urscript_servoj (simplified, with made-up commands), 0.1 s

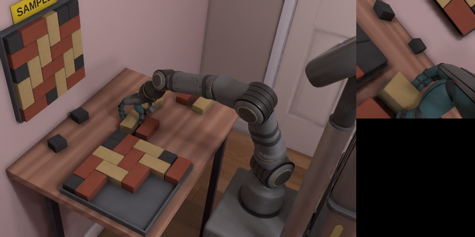R joints 126 -18 117 104 38 34 -33, 539 17 31, 1 0 -100, 100 9 1, 49, tips 13 9 105, 18 70 105, 4 70 105. Torso joints 358. Base. Camera -24 886 940, 31 -69 -66, -88 -47 7
servoj([2.1936, -0.3129, 2.0386, 1.8221, 0.6613, 0.5957, -0.5738])
rq_move(100)
set_thumb([0.013, 0.009, 0.105])
set_index([0.018, 0.070, 0.105])
set_middle([0.004, 0.070, 0.105])
set_torso([0.358])
set_base([0.000, 0.000, 0.0000])

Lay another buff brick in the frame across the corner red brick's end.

servoj([2.1963, -0.3146, 2.0409, 1.8220, 0.6642, 0.5949, -0.5759])
rq_move(128)
set_thumb([0.013, 0.014, 0.105])
set_index([0.018, 0.065, 0.105])
set_middle([0.004, 0.065, 0.105])
set_base([0.000, 0.000, 0.0001])
